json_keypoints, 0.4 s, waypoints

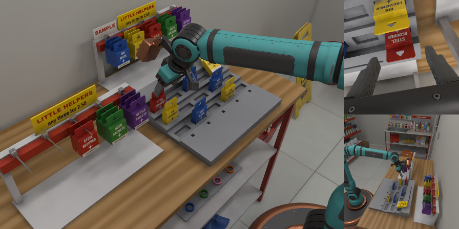R 674 -83 167, 39 -14 -91, 34 94 0, 69. Camera 313 716 854, 28 -68 -68, -91 -40 2
{"arm": {"points": [627.0, -66.2, 276.2, 658.4, -125.0, 167.0, 688.6, -41.5, 166.8]}}

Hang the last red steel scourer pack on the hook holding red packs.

{"arm": {"points": [636.6, -78.6, 252.6, 668.1, -137.9, 143.7, 698.4, -54.4, 143.2]}}
